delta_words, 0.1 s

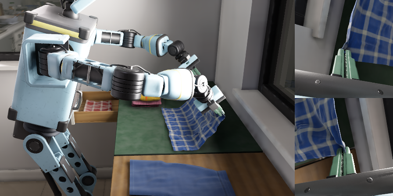R 301 556 1201, 59 72 36, 77 -64 2, 2. L 284 551 1624, 63 71 -31, -76 65 -4, 2. Base. Camera 1533, 0 38 93, 100 0 0

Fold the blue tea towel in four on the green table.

R right 20 down 27 near 1 tipnear 1 cw 1 tipright 1 close 2 L right 17 down 26 tipaway 2 ccw 1 tipright 1 open 3 B500500500
